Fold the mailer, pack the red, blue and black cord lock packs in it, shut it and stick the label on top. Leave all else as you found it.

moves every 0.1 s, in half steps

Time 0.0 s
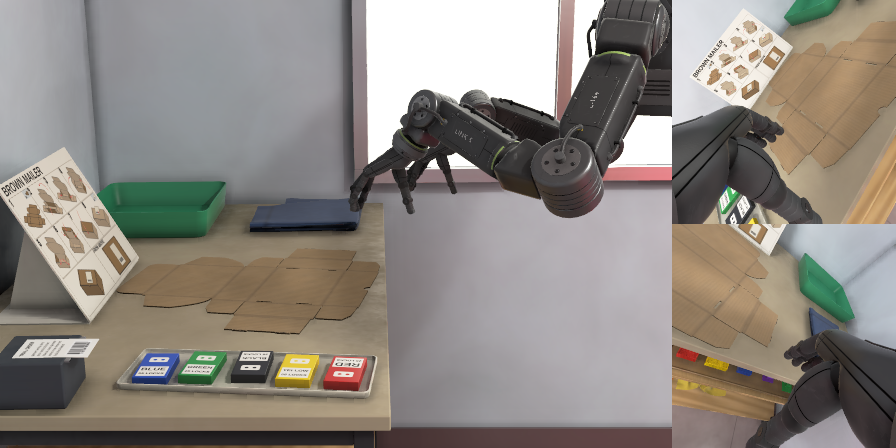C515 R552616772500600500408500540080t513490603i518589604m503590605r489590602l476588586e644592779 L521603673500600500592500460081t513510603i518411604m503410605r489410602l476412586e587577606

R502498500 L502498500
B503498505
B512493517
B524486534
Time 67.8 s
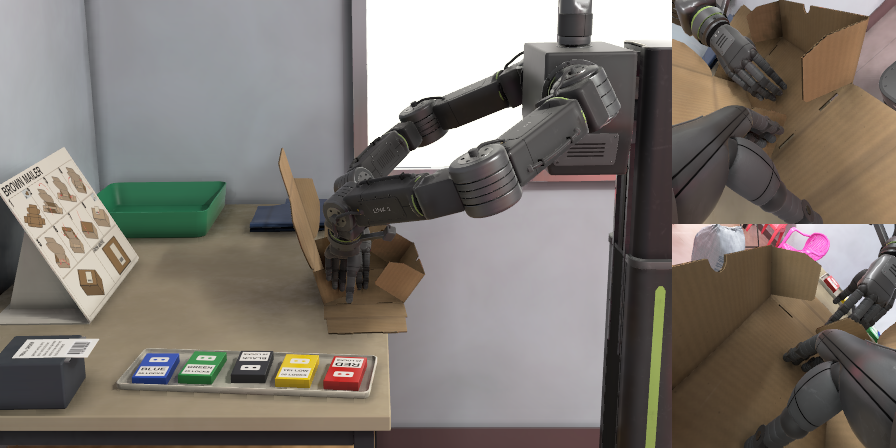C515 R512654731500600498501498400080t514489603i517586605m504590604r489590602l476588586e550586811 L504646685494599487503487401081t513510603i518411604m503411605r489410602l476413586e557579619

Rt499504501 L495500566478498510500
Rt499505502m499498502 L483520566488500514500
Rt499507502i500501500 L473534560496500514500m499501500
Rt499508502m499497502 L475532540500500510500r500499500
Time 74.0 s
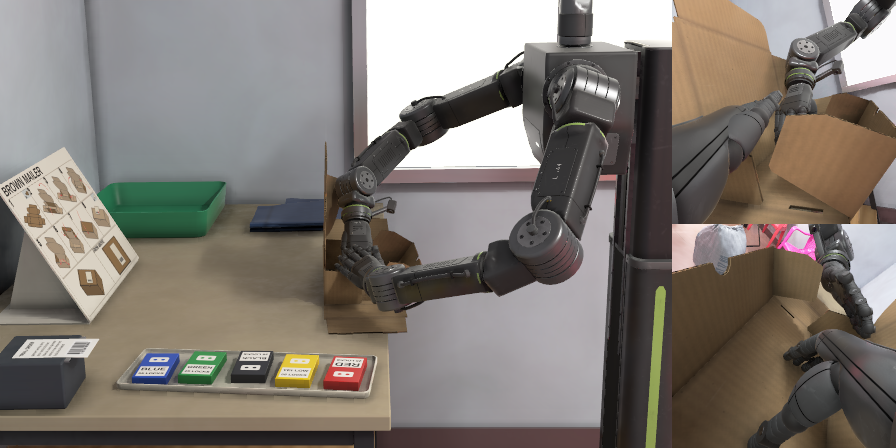C515 R513654732500600498500498400080t512493604i518587605m503590605r489590602l476588586e550585812 L518648701513567573555557439025t547413562i522378580m504371586r485379582l469394568e583608620

R558404527502508500500t501495498i500504498m500502499 Ll495504502
R578408525504506502500m500502499
R594428519504506504500 Ll494504502
R606452513502506508500 Ll494506504
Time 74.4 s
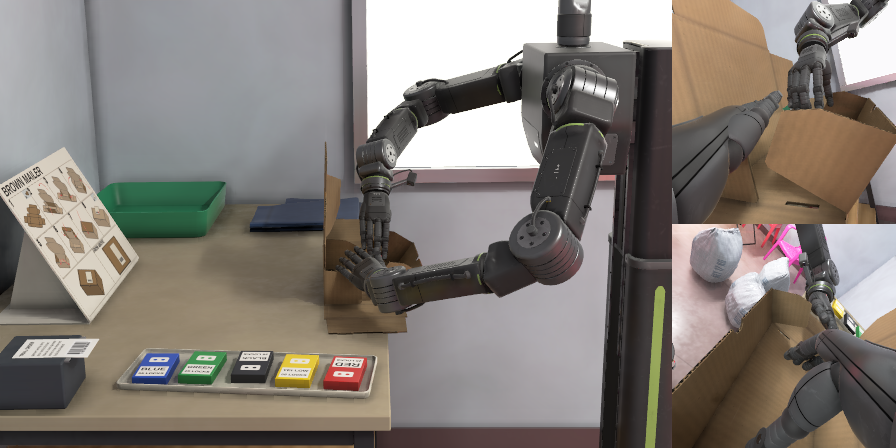C515 R524639736498600500496500400080t513488602i518588605m503592604r489592601l476589585e554575824 L519649701513567573554557438025t547413562i522378580m504371586r485379582l468395568e583608620

R618474506502504512500 Ll494503503
R624498496502504516500 Ll494503503
R620522480502502518500 Ll495503503
R600544463500502516500 Ll495504504
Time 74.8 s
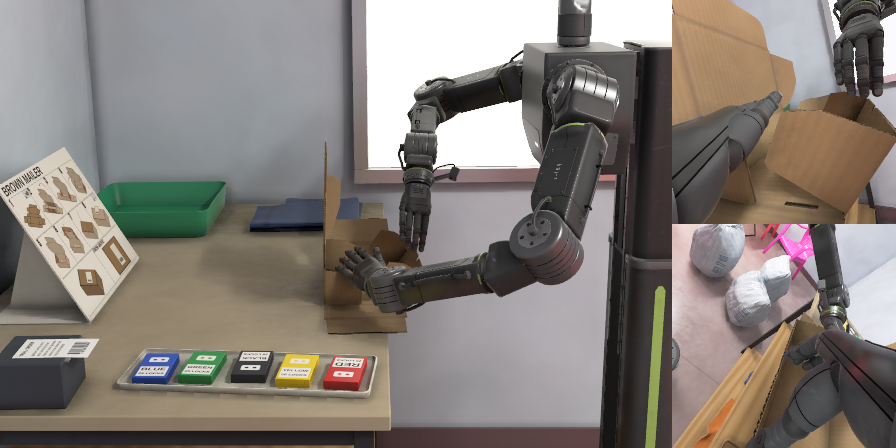C515 R544637736489599501493501400080t513488602i517588605m503592604r489592601l476589585e561577830 L519649701513567573555557438025t547413562i522378580m504371586r485379582l466395568e583608620

R573562449500502514500 Ll496504505
R541578439500502510500 Ll496504505
R515588430500502508500
R495572440 Ll496505506
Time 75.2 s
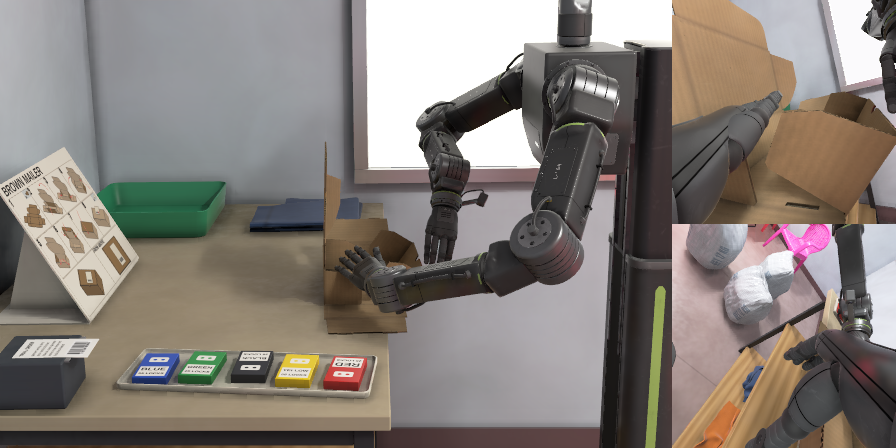C515 R553649726482598502492500400080t513488602i517588605m503592604r489592601l476589585e561592822 L519649701513567573554557438025t547413562i522378580m504371586r485379582l465395568e583608620

R484530462498500500500
R476492484498498496500e474482484 Ll497505506
R472470498498500492500e472464496 Ll497506507
R468466500500500490500
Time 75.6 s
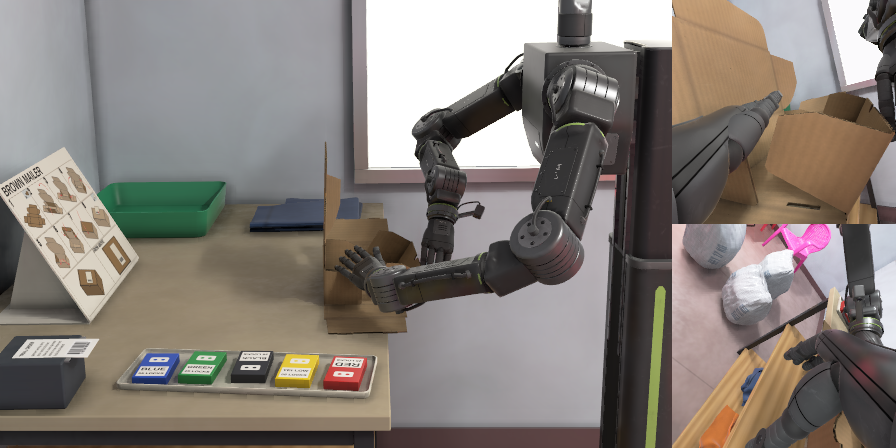C515 R550651721484599501492500400080t513488602i517588605m503592604r489592601l477589585e558593817 L518649701513567573554557438025t547413562i522378580m504371586r485379582l466395569e583608620

R466468500500500490500
R462472500498500490500l499501499
R460476499498500490500 Ll497507507
R466482500l499501499 L502514502498502500500
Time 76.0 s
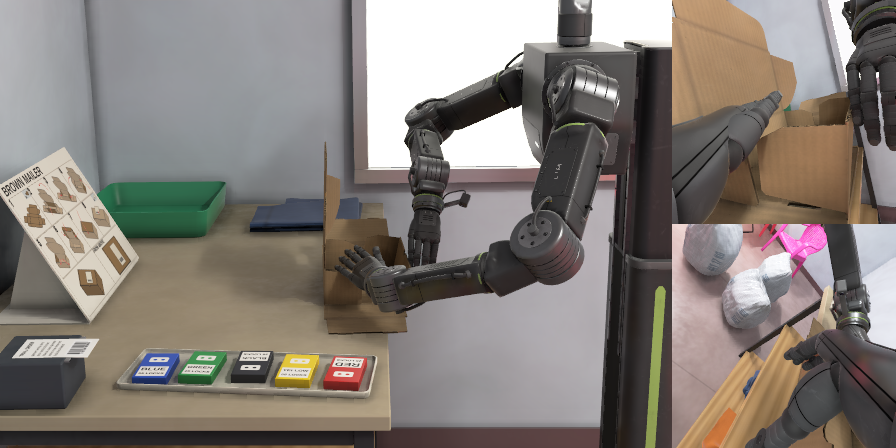C515 R544646721490599501492500400080t513488602i517588604m503592604r489592601l477588585e554586816 L518649701512567573554557438025t547413562i522378580m504371586r485379582l466395570e583608620

R478490500l499500500 L498522500494500514500l497507508
L494528500490500526500l496507507
Rl498501499 L492532498486500534500e504510508
Rl498502498 L490530498486500536500l496506506
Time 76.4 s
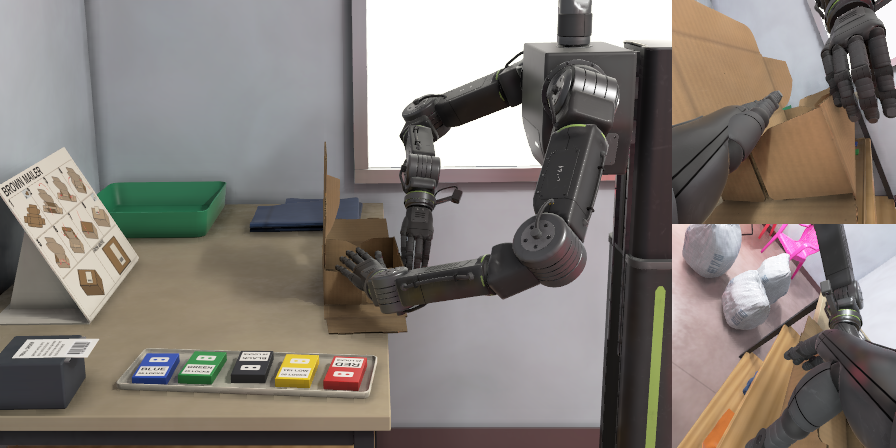C515 R541645721491600501492500400080t513488602i517588604m503592604r489592601l478587586e553585816 L517651700501572570544562435025t547413562i522378580m504371586r485379582l466397572e585609621

Rl497503498 L488528498484500536500l497507506
Rl497504497 L490522498488500528500
Rl497506496 L496516500492500516500
Rl499504497 Ll499504504
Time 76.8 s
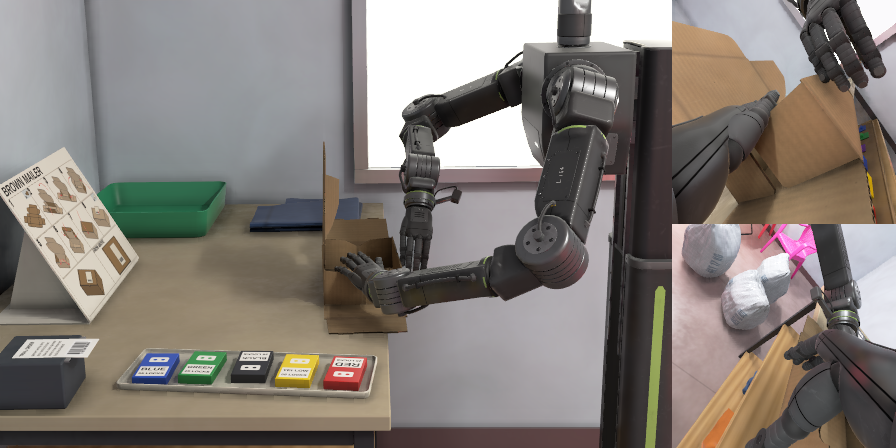C515 R541645721491600501492500400080t513488602i518589604m503592604r489592601l476588586e553585816 L514653699487576564532564431024t545411560i522378580m504371586r485379582l464401575e586610621

Rl500503498 Ll499503502
Lt502503503l499502502
Lt503503503
Rl500501499 Lt503503504l499500501
Lt503503504l500500501
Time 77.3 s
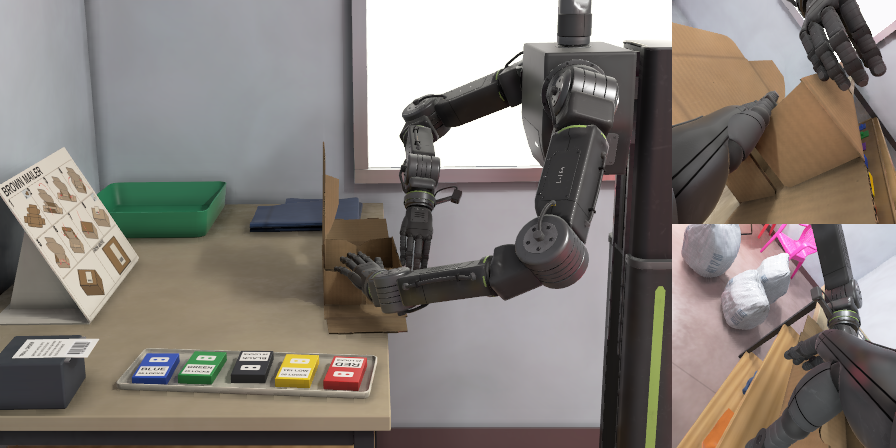C515 R541645721491600501492500400080t513488602i518589604m503592604r489592601l477589585e553585816 L514653699486576563532564430024t545411561i522378580m504371586r485379582l464400575e586610621

R502500502 Lt504504504l500501501
R502500502 Ll501500501
R502500502 Ll501500500
Ll502500500
